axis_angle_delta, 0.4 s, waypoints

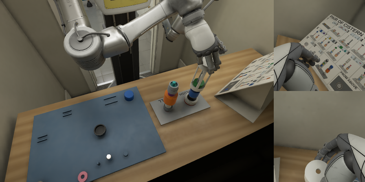R 558 165 257, 9 39 -92, 96 -27 -2, 50, tips 13 16 134, 26 81 135, 7 83 135, -11 46 60. L 399 362 133, 89 -6 -46, -7 -100 0, 104, tips 9 10 133, 25 -112 135, 6 -113 135, -11 -113 131. Base. Camera 845 -191 600, -59 18 -79, 33 94 -3

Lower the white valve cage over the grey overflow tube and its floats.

right position: 0.0 0.0 -5.0; rotation: 0.82 -0.46 -0.34 0.1; gripper: 3.6; thumb: 0.2 1.9 -0.3; index: -0.1 -0.9 -0.2; middle: 0.0 -0.9 -0.3; ring: 0.0 0.0 0.0
left position: 0.0 0.0 0.0; rotation: 0.99 -0.17 0.00 0.1; index: 0.0 0.0 0.0; middle: 0.0 0.0 0.0
base: 0.0 0.0 0.0
